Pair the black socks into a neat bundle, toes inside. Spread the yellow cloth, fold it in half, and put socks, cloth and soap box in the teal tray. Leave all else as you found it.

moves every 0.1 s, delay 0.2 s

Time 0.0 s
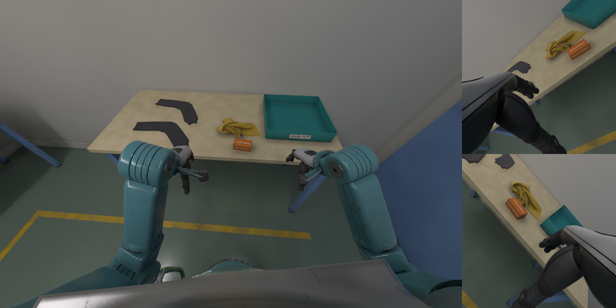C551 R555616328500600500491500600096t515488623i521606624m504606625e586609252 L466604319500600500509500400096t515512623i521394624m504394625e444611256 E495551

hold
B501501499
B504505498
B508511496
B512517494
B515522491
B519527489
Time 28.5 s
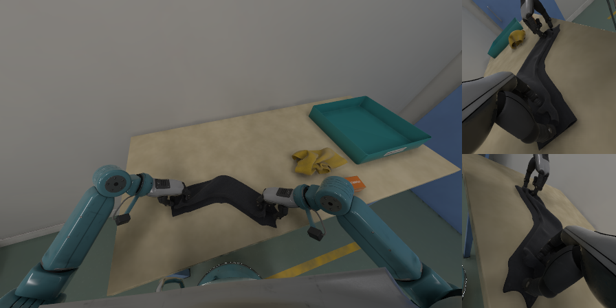C551 R530632300490599490418497557025t515519624i515575625m506544574e601602240 L453632308502600502408503462025t515481624i515426625m507456574e402605239 E495551

R503484498e501499504 L497484499
R502481499 L498481499
R502484499 L498483499
R501491499 L498491499
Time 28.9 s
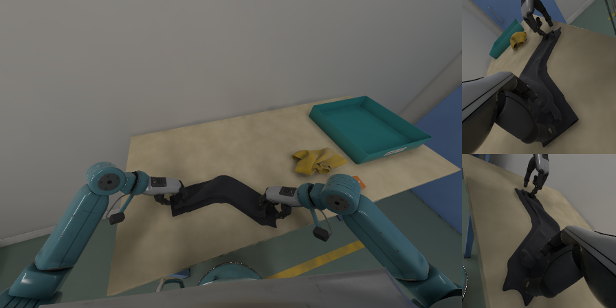C551 R531626299490599490418497557025t515519624i515575625m506544574e602602241 L452626308502600502408503462025t515481624i515426625m507456574e400604240 E495551

hold
R500499500 L500500500
hold
R500501500t500496500i500503500 L499499500
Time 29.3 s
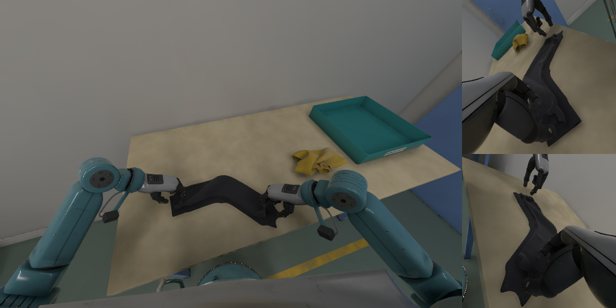C551 R531623299490599490418498557025t515519624i515575625m506544574e603601242 L451624308502600502408503462025t515481624i515426625m507456574e400603241 E495551

R498505501502500499500t500492500i500508500 L490496496e496498494
R495510503505500497500i500507500 L478493491e489495488
R493514503507500496500 L469490487e482491483
R493515503508500496500 L465489486e480487481
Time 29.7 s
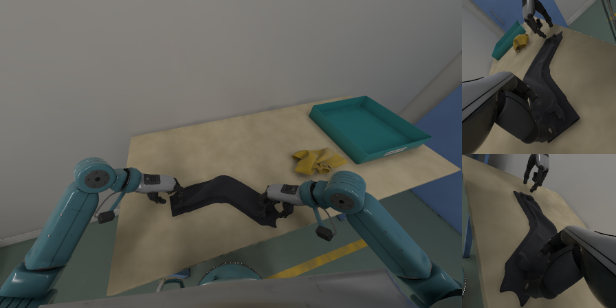C551 R530625299492599493418497557034t515514624i515581625m506544574e601602242 L447622306503600502408503461025t515481624i515426625m507456574e397602238 E495551

R495515502506500497500 L467489487e482487482
R497514500503500499500 L472491488
R499511500 L479493491
R499508501501500500500t500504500i500497500 L485495494
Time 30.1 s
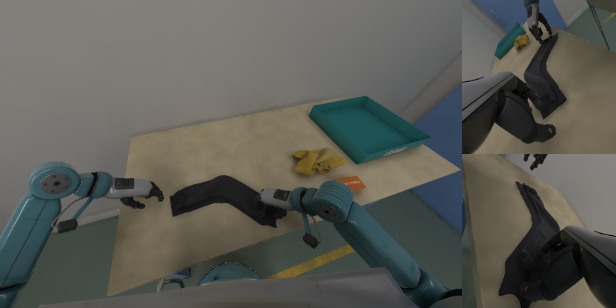C551 R528632301496600502418496557036t515512624i515582625m506544574e599604238 L433618300503600502408503462025t515481624i515426625m507456574e390597230 E495551

R499504501t500506500i500495500 L492498497
R498502501i500495500 L497500499
R498502502i500495500
R498502502t500504500i500495500
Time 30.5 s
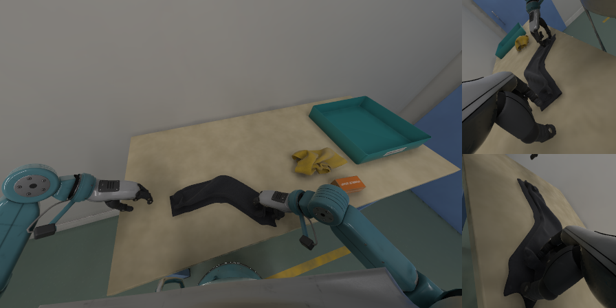C551 R528634301496600503418495557032t515515624i515578625m506544574e598604238 L429616298503600502408503462025t515481624i515426625m507456574e388595228 E495551

R498502502i500495500
R498502502t500504500i500495500
R497502502t500504500i500495500
R497502502t500504500i500495500
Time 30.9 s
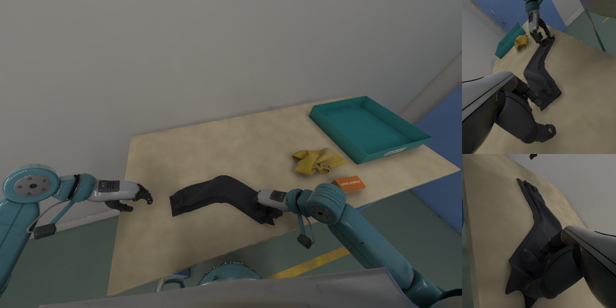C551 R527634302496600503418496557027t515517624i515573626m506544574e597605239 L429616298502600502408503462025t515481624i515426625m507456574e388595228 E495551

R498502502t500504500i500495500
R498502502t500504500i500495500
R498502502t500504500i500494500
R498502502t500504500i500494500
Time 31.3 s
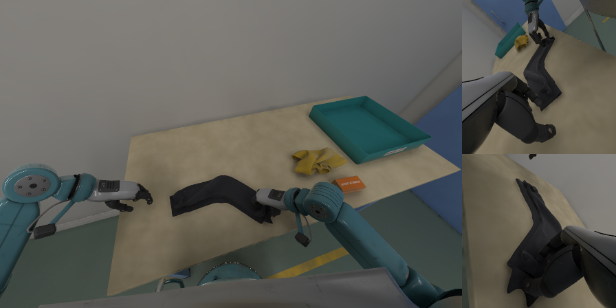C551 R525634303496600503418495557021t515520624i515568626m506544574e596605240 L429616298502600502408503462025t515481624i515426625m507456574e388595228 E495551

R498502502t500504500i500494500
R498502501t500504500i500494500
R498502501t500504500i500493500
R498502502t500504500i501493499
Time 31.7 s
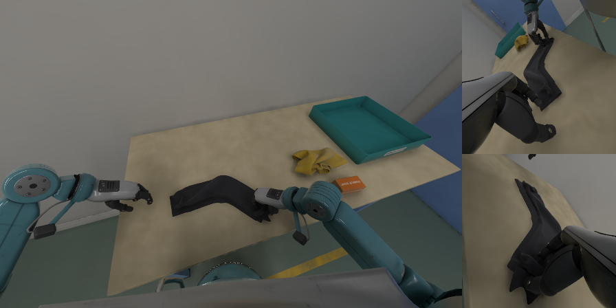C551 R524633303496600503418495557014t515524624i515562626m506544574e595606241 L429616298502600502408503462025t515481624i515426625m507456574e388595228 E495551

R498502502t500505500i501492499
R498502501t500505500i501493499
R498502501t500505500
R498502501t500505500i501495499
